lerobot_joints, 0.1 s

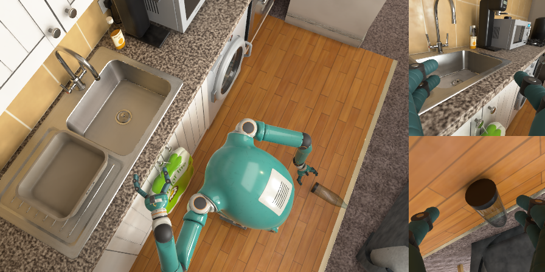R joints -31 22 -15 78 -156 27 -59, -321 -342 135, -51 4 -86, -49 -84 25, 101, tips 0 -59 146, 12 59 147, -12 59 147. L joints 144 131 -21 113 -35 57 -82, 362 252 1058, 67 -74 0, -74 -67 0, 99, tips 0 59 146, 12 -58 146, -12 -58 147. Torso joints 16. Camera -32 446 2315, 20 -32 -93, -89 -45 -4
{"right_j1.pos": -30.9, "right_j2.pos": 22.3, "right_j3.pos": -14.9, "right_j4.pos": 78.4, "right_j5.pos": -156.4, "right_j6.pos": 27.0, "right_j7.pos": -59.0, "right_grip.pos": 80, "right_thumb_x.pos": 0.0, "right_thumb_y.pos": -59.5, "right_thumb_z.pos": 146.3, "right_index_x.pos": 11.5, "right_index_y.pos": 58.7, "right_index_z.pos": 147.1, "right_middle_x.pos": -11.5, "right_middle_y.pos": 59.2, "right_middle_z.pos": 147.3, "left_j1.pos": 144.0, "left_j2.pos": 130.7, "left_j3.pos": -20.6, "left_j4.pos": 112.8, "left_j5.pos": -35.2, "left_j6.pos": 57.2, "left_j7.pos": -82.2, "left_grip.pos": 79, "left_thumb_x.pos": 0.0, "left_thumb_y.pos": 58.6, "left_thumb_z.pos": 145.7, "left_index_x.pos": 11.5, "left_index_y.pos": -57.6, "left_index_z.pos": 146.3, "left_middle_x.pos": -11.5, "left_middle_y.pos": -57.7, "left_middle_z.pos": 146.9, "t1.pos": 16.1}

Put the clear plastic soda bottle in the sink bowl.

{"right_j1.pos": -28.5, "right_j2.pos": 24.6, "right_j3.pos": -19.1, "right_j4.pos": 75.6, "right_j5.pos": -156.3, "right_j6.pos": 28.0, "right_j7.pos": -62.6, "right_grip.pos": 76, "right_thumb_x.pos": 0.0, "right_thumb_y.pos": -58.4, "right_thumb_z.pos": 146.4, "right_index_x.pos": 11.5, "right_index_y.pos": 57.9, "right_index_z.pos": 147.3, "right_middle_x.pos": -11.5, "right_middle_y.pos": 57.4, "right_middle_z.pos": 147.2, "left_j1.pos": 143.9, "left_j2.pos": 130.7, "left_j3.pos": -20.6, "left_j4.pos": 112.8, "left_j5.pos": -35.2, "left_j6.pos": 57.2, "left_j7.pos": -82.2, "left_grip.pos": 79, "left_thumb_x.pos": 0.0, "left_thumb_y.pos": 58.7, "left_thumb_z.pos": 145.6, "left_index_x.pos": 11.5, "left_index_y.pos": -57.9, "left_index_z.pos": 146.3, "left_middle_x.pos": -11.5, "left_middle_y.pos": -58.0, "left_middle_z.pos": 146.8, "t1.pos": 16.1}
